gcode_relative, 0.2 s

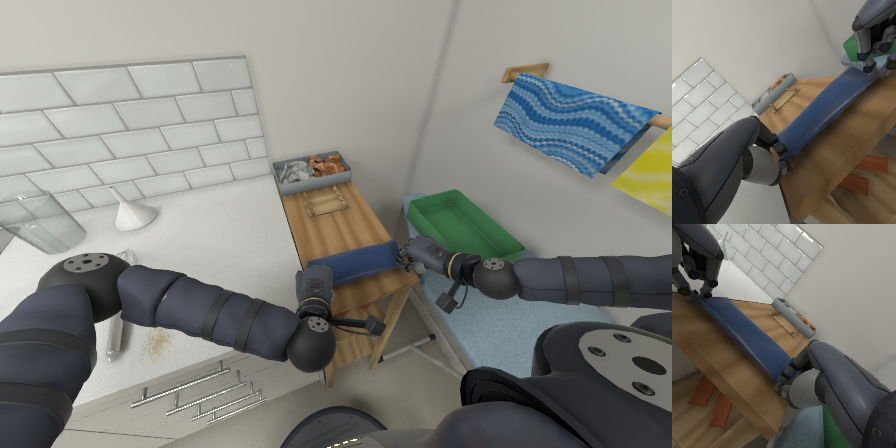R 397 -310 931, 36 11 -93, 89 27 38, 0, tips 15 40 124, 16 53 126, 6 44 66, -10 43 58, -22 41 52. L 404 -99 931, 36 -11 -93, -89 27 -37, 0, tips 16 -40 124, 17 -54 126, 7 -44 66, -10 -42 59, -22 -41 53. Base. Head -20 46. Camera 126 -28 1441, 66 -24 -72, -34 -94 0

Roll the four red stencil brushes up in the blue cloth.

T1 G91 G1 X0.0 Y0.0 Z0.0 A0.0 B0.0 C0.0 S16.6
T1 M100 (thumb) -1.2 -18.3 3.2
T1 M100 (index) -2.7 19.3 2.5
T1 M100 (middle) 0.0 -1.5 4.7
T1 M100 (ring) 0.1 -2.0 4.3
T1 M100 (little) 0.9 -1.3 4.3
T2 G91 G1 X0.0 Y0.0 Z0.0 A0.0 B0.0 C0.0 S16.6
T2 M100 (thumb) -1.6 17.4 2.6
T2 M100 (index) -2.6 -19.3 2.6
T2 M100 (middle) 0.0 1.6 4.0
T2 M100 (ring) -0.2 0.1 1.3
T2 M100 (little) 0.4 1.0 2.1
